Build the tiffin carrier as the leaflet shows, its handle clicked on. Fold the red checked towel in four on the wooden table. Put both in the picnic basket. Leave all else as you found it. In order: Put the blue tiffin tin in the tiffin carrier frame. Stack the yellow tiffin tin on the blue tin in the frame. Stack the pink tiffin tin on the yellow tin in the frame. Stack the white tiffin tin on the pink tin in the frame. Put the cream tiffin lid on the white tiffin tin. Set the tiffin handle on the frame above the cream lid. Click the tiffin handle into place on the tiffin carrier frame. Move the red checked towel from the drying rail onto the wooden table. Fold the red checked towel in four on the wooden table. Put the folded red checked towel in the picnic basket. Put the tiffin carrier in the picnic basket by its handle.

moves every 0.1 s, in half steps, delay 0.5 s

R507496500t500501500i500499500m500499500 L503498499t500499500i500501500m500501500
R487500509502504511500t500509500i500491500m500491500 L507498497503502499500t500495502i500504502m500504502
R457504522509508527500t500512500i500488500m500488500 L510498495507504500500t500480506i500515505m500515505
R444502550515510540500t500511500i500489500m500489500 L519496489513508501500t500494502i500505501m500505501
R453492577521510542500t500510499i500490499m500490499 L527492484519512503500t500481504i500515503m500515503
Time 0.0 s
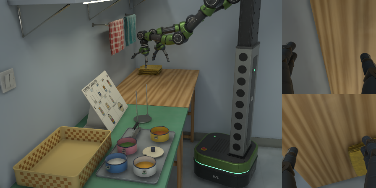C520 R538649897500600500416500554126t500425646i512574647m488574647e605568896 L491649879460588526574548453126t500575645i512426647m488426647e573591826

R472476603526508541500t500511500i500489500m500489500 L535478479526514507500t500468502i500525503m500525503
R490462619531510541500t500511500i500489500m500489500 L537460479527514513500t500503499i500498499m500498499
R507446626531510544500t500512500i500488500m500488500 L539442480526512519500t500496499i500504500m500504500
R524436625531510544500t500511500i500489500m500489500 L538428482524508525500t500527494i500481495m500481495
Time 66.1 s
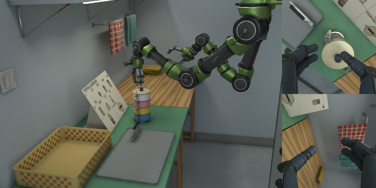C520 R544606724412523541479403510050t500466645i512533646m488533646e646637677 L486630667498600491455507589044t500532645i512470647m488470646e559609609

L453516351493468503500
L456520350494466501500
L460524348496466502500
L464530349499466502500
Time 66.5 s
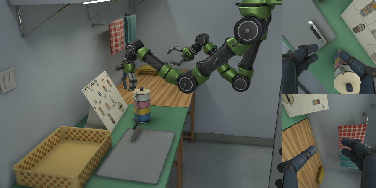C520 R544606724412523541479403510050t500466645i512533646m488533646e646637677 L476631646497599483443512581044t500532645i512470647m488470646e557610602

L468534349501464503500
L470536350503464502500
L475540351505462503500
L480546349508462505500
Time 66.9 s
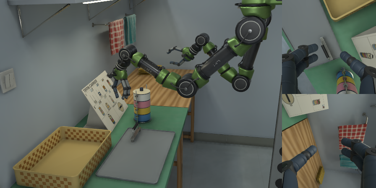C520 R544606724412523541479403510050t500466645i512533646m488533646e646637677 L467634617501598479427515566044t500532645i512470647m488470646e553612589

L485550350510460506500
L488554352512460508500
L491556354513460509500
L496558357515460510500
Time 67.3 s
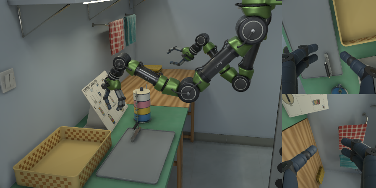C520 R544606724412523541479403510050t500466645i512533646m488533646e646637677 L461640591504598481414514550044t500532645i512470647m488470646e553614578

L499558361515460510500
L501548384513466509500
L501536413509472508500
L502520449506484506500
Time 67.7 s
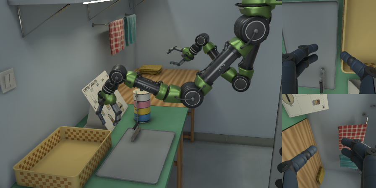C520 R544606724412523541479403510050t500466645i512533646m488533646e646637677 L457649566505599488405508529044t500532645i512470647m488470646e555616567

L503510476
L503500495
hold
hold
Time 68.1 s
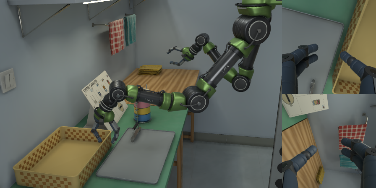C520 R544606724412523541479403510050t500466645i512533646m488533646e646637677 L456659544502600498400502507045t500532645i512470647m488470646e557617558

hold
hold
hold
L504496505
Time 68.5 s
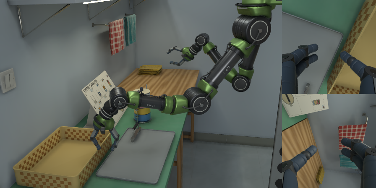C520 R544606724412523541479403510050t500466645i512533646m488533646e646637677 L456661539500600500400500502045t500532645i512470647m488470646e558618557

hold
hold
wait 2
B501497501
B502490502
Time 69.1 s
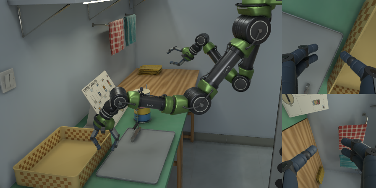C520 R544606724412523541479403510050t500466645i512533646m488533646e646637677 L456661539500600500400500502045t500532645i512470647m488470646e558618557

B504481504
B506472506
B508463508
B510456510
B512449511
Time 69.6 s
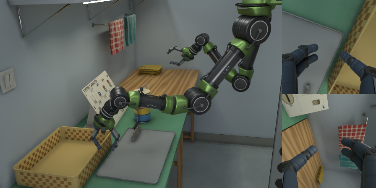C520 R544606724412523541479403509050t500466645i512533646m488533646e646637678 L457661540500600500400500502045t500532645i512470647m488470646e558618558

B513443513
B514438514
B515435515
B516432515
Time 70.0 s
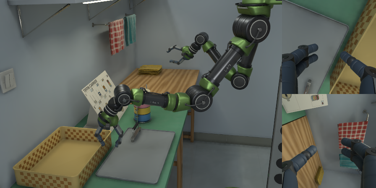C520 R545606737411523539479403509050t500466645i512533646m488533646e648637692 L462661550500600500400500500045t500532645i512470647m488470646e563618570

B517429515
B517428516
B517428516
B516430516
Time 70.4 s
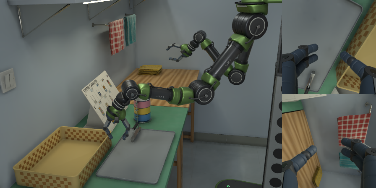C520 R545606757409523536479403508050t500466645i512533646m488533646e649637717 L469661568500600500400500496045t500532645i512470647m488470646e569618592

B516432515
B515436514
B514440513
B512446512
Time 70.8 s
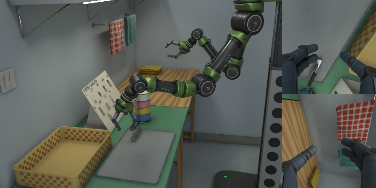C520 R544606782408523531478403507050t500466645i512533646m488533646e650637746 L477661589500600500400500492045t500532645i512470647m488470646e576618618

B511452511
B509460509
B507467507
B505476505
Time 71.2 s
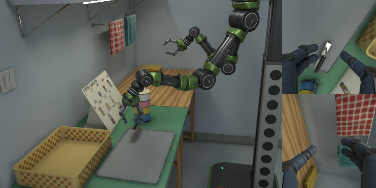C520 R543606802407523528478403507050t500466645i512533646m488533646e650637767 L483660607500600500401500488045t500532645i512470647m488470646e580618636

B504484504
hold
hold
hold
